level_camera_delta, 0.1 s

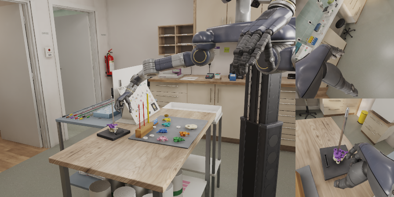R -174 428 1492, 11 92 -38, -97 1 -26, 43, tips 15 4 126, 16 80 113, 6 43 74, -10 40 66, -21 39 60. L 259 66 578, 0 100 0, 92 0 40, 96, tips 15 12 123, 21 -106 124, 4 -106 125, -13 -107 122, -28 -104 102. Base. Camera 565, -1 23 97, 100 4 0

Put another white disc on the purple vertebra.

R552537515501485501497t500502495i501495494m500500500r500500500l500500500 L500500500 B500500500
